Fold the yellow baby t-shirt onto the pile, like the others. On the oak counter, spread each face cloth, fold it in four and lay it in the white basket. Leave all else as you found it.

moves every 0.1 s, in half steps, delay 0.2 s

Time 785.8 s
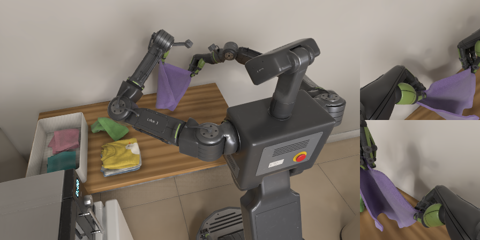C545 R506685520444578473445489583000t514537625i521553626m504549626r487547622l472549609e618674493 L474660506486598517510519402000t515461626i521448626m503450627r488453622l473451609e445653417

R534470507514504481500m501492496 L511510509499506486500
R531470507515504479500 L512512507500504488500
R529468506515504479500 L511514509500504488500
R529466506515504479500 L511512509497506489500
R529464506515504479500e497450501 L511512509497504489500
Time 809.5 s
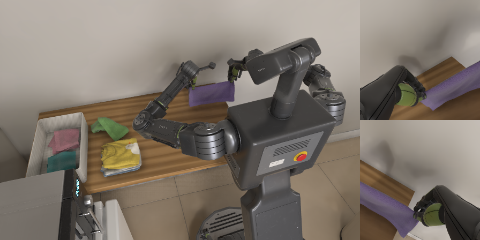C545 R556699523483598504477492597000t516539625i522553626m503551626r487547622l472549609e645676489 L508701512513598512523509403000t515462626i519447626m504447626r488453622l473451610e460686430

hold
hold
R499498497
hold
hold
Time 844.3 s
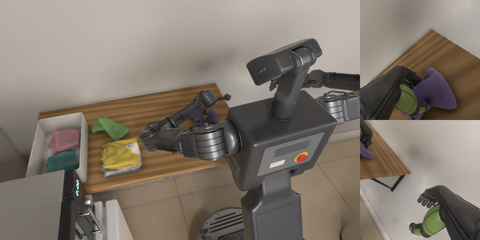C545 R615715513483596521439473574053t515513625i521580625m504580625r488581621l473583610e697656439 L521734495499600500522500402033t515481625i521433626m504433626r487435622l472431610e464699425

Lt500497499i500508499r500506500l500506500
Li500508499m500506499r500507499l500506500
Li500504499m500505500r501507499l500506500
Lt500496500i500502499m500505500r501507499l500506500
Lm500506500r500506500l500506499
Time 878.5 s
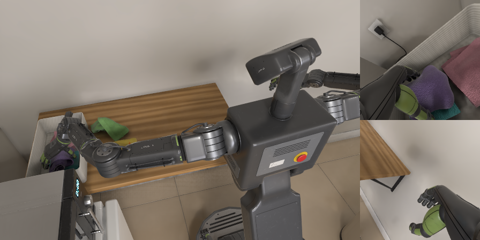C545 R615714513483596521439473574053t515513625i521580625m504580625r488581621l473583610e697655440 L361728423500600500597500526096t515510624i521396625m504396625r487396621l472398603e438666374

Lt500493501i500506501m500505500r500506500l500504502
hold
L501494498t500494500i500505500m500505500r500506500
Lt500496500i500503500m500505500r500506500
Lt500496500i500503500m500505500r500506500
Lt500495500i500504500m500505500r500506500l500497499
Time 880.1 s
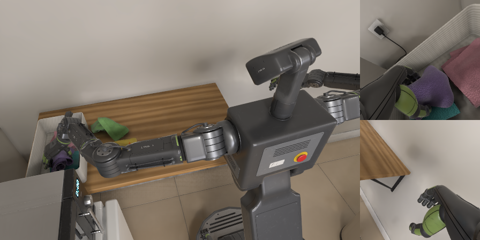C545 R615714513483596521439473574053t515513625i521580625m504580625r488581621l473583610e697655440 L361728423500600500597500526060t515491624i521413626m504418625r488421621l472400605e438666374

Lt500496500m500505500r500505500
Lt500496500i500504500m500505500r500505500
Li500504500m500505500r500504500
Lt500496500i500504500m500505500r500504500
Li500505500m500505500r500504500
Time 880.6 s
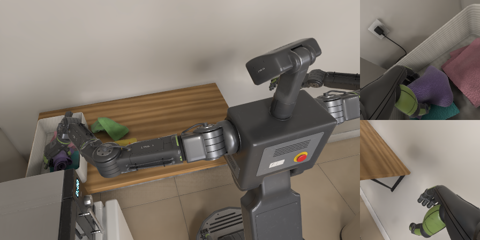C545 R615714513483596521439473574053t515513625i521580625m504580625r488581621l473583610e697655440 L361728423500600500597500526049t515486625i521418626m504425625r488428621l472400605e438666374

Lt499496500i500505500m500505500r500504500
Lt499496500i500506500m500506500r500504500
Lt500496500i501506500m500506500r500504500
Lt500495500i501507500m500506500r500504500
Lt500495500i500507500m500506500r500504500
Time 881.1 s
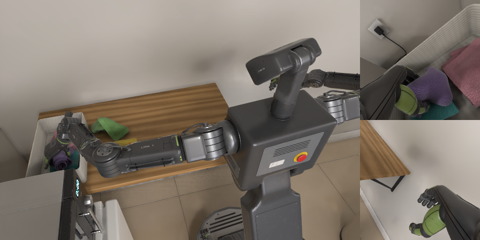C545 R615714513483596521439473574053t515513625i521580625m504580625r488581621l473583610e697655440 L361728423500600500597500526038t515483625i521426626m504433626r488434621l472400605e438666374

Lt500495499i500507499m500506499r500504500
Lt500494499i500507499m500506499r500505500
Li500507499m500506499r500505500
Li500505500m500506500r500505500
Lt500499500i500505500m500506500r500505500
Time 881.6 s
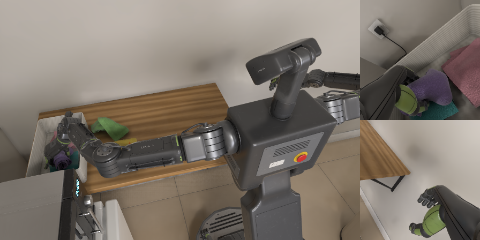C545 R615714513483596521439473574053t515513625i521580625m504580625r488581621l473583610e697655440 L361728423500600500597500526027t515480625i521435625m504440626r488441622l472400605e438666374

Li500505500m500506499r500505500
Li500506500m500507499r500505500
Li500507500m500507499r500505500
Li500507499m500507499r500506500
Li500508499m500506499
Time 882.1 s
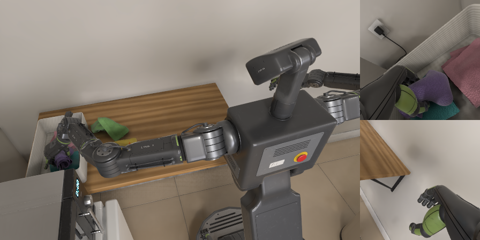C545 R615714513483596521439473574053t515513625i521580625m504580625r488581621l473583610e697655440 L361728423500600500597500526024t515483625i521441626m504447626r488448622l472400605e438666374

Li500508499
Li499508498r500502499
Lt500491499i499505498m500504498l500501500
Lt501484497i499507497m501505497
Lt501477496i499509496m501507496l500502501
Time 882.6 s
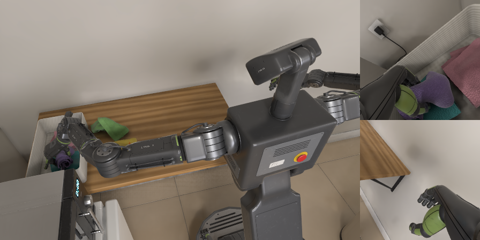C545 R615714513483596521439473574053t515513625i521580625m504580625r488581621l473583610e697655440 L361728423500600500597500526021t515486625i521448626m504451627r487452622l472400605e438666374

Lt501476495i499511496l499502501
hold
L501496498l500501501
L501494498l500502501
Ll500501500
L503494499
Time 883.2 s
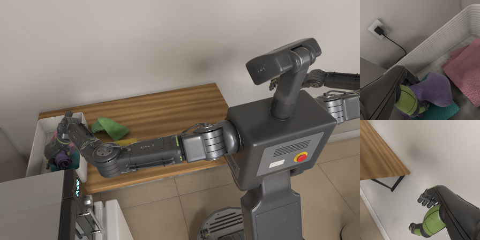C545 R615714513483596521439473574053t515513625i521580625m504580625r488581621l473583610e697655440 L361728423500600500597500525016t515481624i522449626m504452626r487452622l472406607e438666374

Lt501478496l500502501
Ll500501500
Li498511496
Ll500501500
Lt501478495l500502501
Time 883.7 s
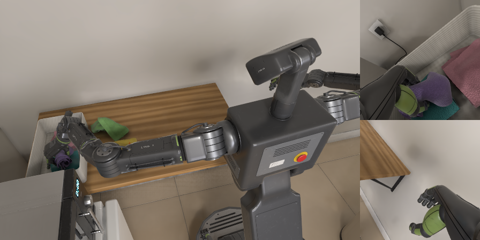C545 R615714513483596521439473574053t515513625i521580625m504580625r488581621l473583610e697655440 L361727424500600500597500525016t515481625i522449626m504451626r487452622l472410609e438666374

Lt502477495i499512496
hold
Ll500499500
hold
hold
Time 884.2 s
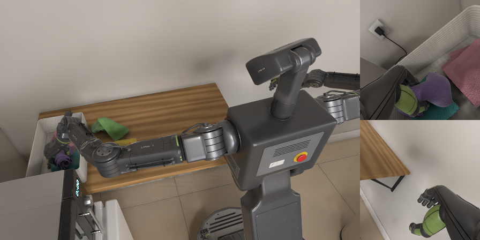C545 R615714513483596521439473574053t515513625i521580625m504580625r488581621l473583610e697655440 L361727424500600500597500525016t515481625i520450625m504451626r487452622l472412609e438666374

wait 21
L499464497
L495428497
L497414498
L502414501500502500500
L505414503
L510418506500504500500
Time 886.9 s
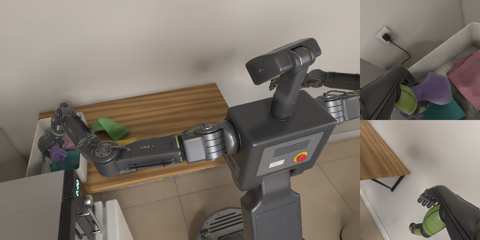C545 R615714513483596521439473574053t515513625i521580625m504580625r488581621l473583610e697655440 L360713423500600500597500525015t515481625i520450625m504452626r487452622l472412609e438663374

L520430517500506500500
L532442524499508502500
L550452538499512502500e500486496
L563458546500512500500
L568472546501512498500
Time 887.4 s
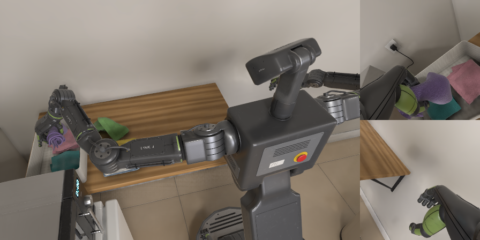C545 R615714513483596521439473574053t515513625i521580625m504580625r488581621l473583610e697655440 L365694428499600500598501520015t515481625i520450625m504452626r487452622l472412609e438660374

L569488545500514500500
L566494541500516500500
L568496539500518500500
L569496537501518498500
L570496538501516498500
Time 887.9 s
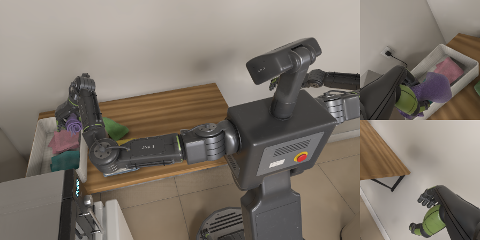C545 R615714513483596521439473574053t515513625i521580625m504580625r488581621l473583610e697655440 L383690441499600500600501506015t516481625i520450625m504452626r487452622l472412609e438659373

L570498538500516500500
L572498539500518500500
L572498539500518500500
L573498538501518498500
L574498536501518498500
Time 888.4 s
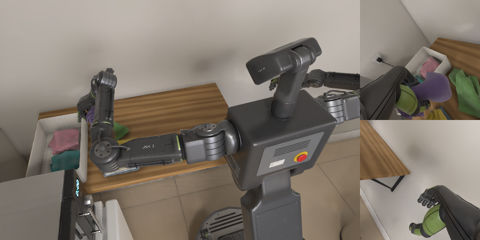C545 R615714513483596521439473574053t515513625i521580625m504580625r488581621l473583610e697655440 L402690452499600500599501490015t517481625i520450625m504452626r487453622l472412609e438660374

L575496534500516500500
L575496534500518500500e499502528
L574498532500518500500
L576498530500518500500
L577498528500518500500
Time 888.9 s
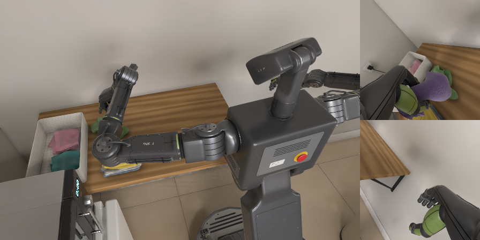C545 R615714513483596521439473574053t515513625i521580625m504580625r488581621l473583610e697655440 L423689462499600500596501474015t518481625i520450625m504452626r487453622l472412609e437661381

L575498527501518498500
L573500526499518497500
L574502524498520499500
L574504524500520500500
L574508524500520500500e506506539
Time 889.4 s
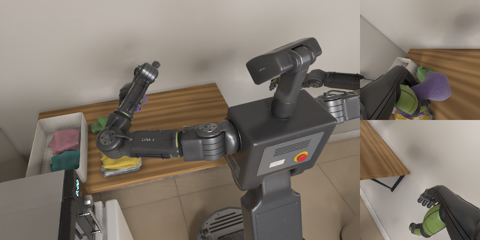C545 R615714513483596521439473574053t515513625i521580625m504580625r488581621l473583610e697655440 L444690470500600500591500458015t519481625i520450625m504453626r488453622l472412609e438664390

L574510524500522500500
L574512524500522500500
L575514523501520498500
L574516522501520498500
L572518523500522500500
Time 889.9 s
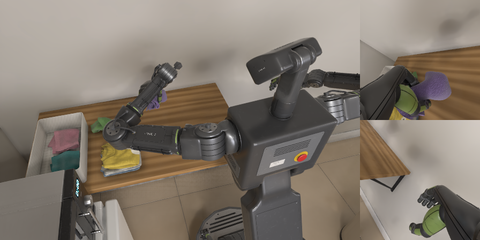C545 R615714513483596521439473574053t515513625i521580625m504580625r488581621l473583610e697655440 L462692477499600500582501442014t519481625i520450625m504453625r488453622l472412609e440667402

L572520523500522500500e520508548
L574522522500522500500e518498544
L574520522501522498500e522498544
L574520522501520498500e524506545
L572522523500520500500
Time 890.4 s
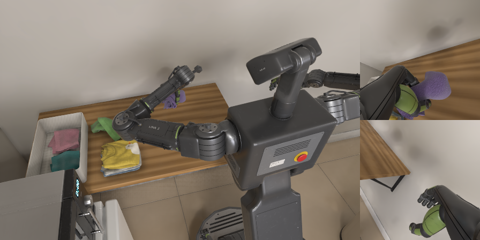C545 R615714513483596521439473574053t515513625i521580625m504580625r488581621l473583610e697655439 L485699484499600500567500426014t520481625i520450625m504453625r488453622l472412609e445670415

L572524523500520500500
L572522521501522498500
L572522521501522498500
L572522521500520500500
L572522521500518500500
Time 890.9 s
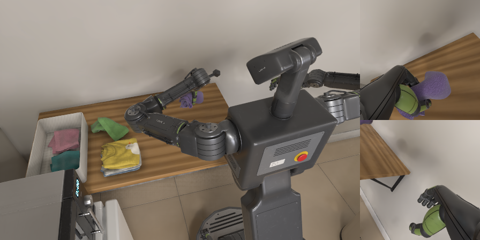C545 R615714513483596521439473574053t515513625i521580625m504580625r488581621l473583610e697655439 L505705491500600500552500414014t520481625i520450625m504453625r488453622l472412609e453674428

L570522520500516500500e540506541
L570522520501516498500
L571522518501516498500
L569524517500514500500
L569526517500514500500
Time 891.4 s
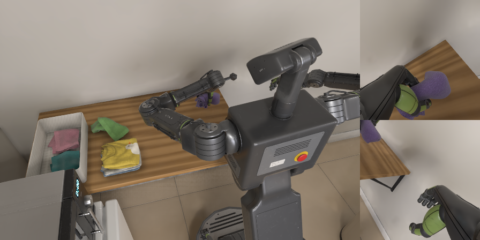C545 R615714513483596521439473574053t515513625i521580625m504580625r488581621l473583610e697655439 L526712498500600500537500407014t521481625i520450625m504453625r488453622l472412609e465677440

L572526516501516498500
L572528516501516498500
L564526514503514499500e549510523
L538514507e528500515
L511502502500504500500e510498506
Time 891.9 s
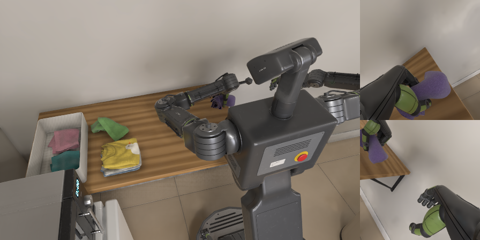C545 R615714513483596521439473574053t515513625i521580625m504580625r488581621l473583610e697655439 L546720503500600499524500403014t521481625i520450625m504453625r488453622l472412609e479682448

hold
hold
L498496496
hold
hold
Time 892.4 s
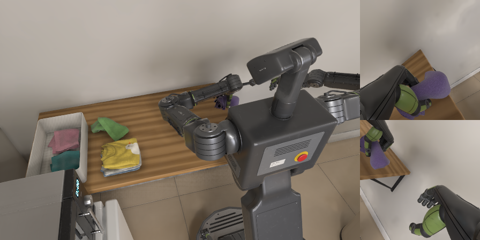C545 R615714513483596521439473574053t515513625i521580625m504580625r488581621l473583610e697655439 L549721504499600500522500402014t521480625i520450625m504453625r488453622l472412609e483682450

hold
L499506497
L502512497
L503516495
L502514497
L502514497
L502514497
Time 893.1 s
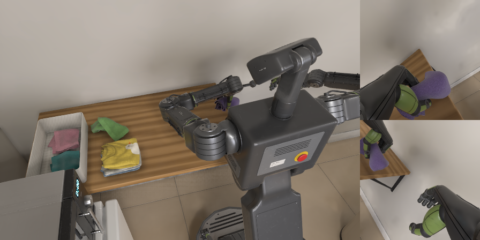C545 R615714513483596521439473574053t515513625i521580625m504580625r488581621l473583610e697655439 L550724503499600499522500402014t521480625i520450625m504453625r488453622l472412609e483683450

L500516496
L500516496
L500516496
L500514496
L499514497
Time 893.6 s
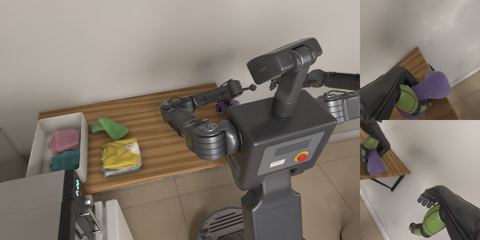C545 R615714513483596521439473574053t515513625i521580625m504580625r488581621l473583610e697655439 L550728503499600499522500402014t521480625i520450625m504453625r488453622l472412609e484686449

L499514497
L499516497
L499514497
L499508497
hold
